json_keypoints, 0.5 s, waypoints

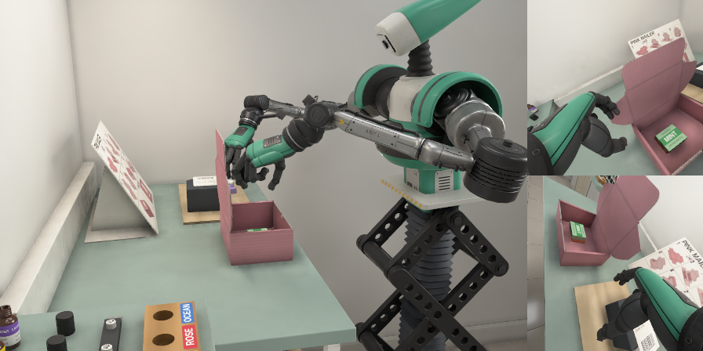R 478 -220 992, 2 0 -100, 68 73 1, 95, tips 15 -8 124, 24 102 125, 7 102 125, -10 40 66, -21 39 60. L 502 212 1074, 8 -38 -92, -98 16 -15, 44, tips 14 -18 124, 24 -76 125, 6 -76 125, -10 -40 67, -21 -39 60. Base. Camera 685 1295 1377, -17 -95 -25, -98 18 -1
{"right": {"points": [476.5, -220.5, 1112.2, 439.4, -262.4, 991.4, 517.5, -177.7, 993.0], "thumb": [14.6, -8.3, 124.0], "index": [24.2, 102.1, 125.1], "middle": [6.5, 101.9, 125.2], "ring": [-9.6, 40.0, 65.7], "little": [-21.4, 39.1, 59.6]}, "left": {"points": [491.8, 257.1, 1184.5, 470.5, 216.8, 1069.0, 532.5, 206.9, 1078.5], "thumb": [14.4, -17.6, 124.5], "index": [23.9, -76.1, 125.2], "middle": [6.0, -76.1, 125.4], "ring": [-10.1, -40.4, 66.5], "little": [-21.0, -38.9, 59.8]}, "base": [0.0, 0.0, 0.000]}

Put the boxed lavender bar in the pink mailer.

{"right": {"points": [516.1, -416.0, 1112.5, 463.1, -435.1, 991.8, 572.3, -398.2, 993.1], "thumb": [14.7, -8.3, 124.0], "index": [24.1, 102.0, 125.1], "middle": [6.5, 102.1, 125.2], "ring": [-9.6, 40.0, 65.9], "little": [-20.9, 39.1, 59.1]}, "left": {"points": [492.0, 257.0, 1184.4, 470.5, 216.9, 1068.9, 532.9, 206.9, 1078.4], "thumb": [14.6, -17.3, 124.5], "index": [23.9, -76.3, 125.3], "middle": [6.0, -76.3, 125.4], "ring": [-10.2, -40.4, 66.2], "little": [-20.7, -38.8, 59.8]}, "base": [-0.1, 0.0, 0.000]}
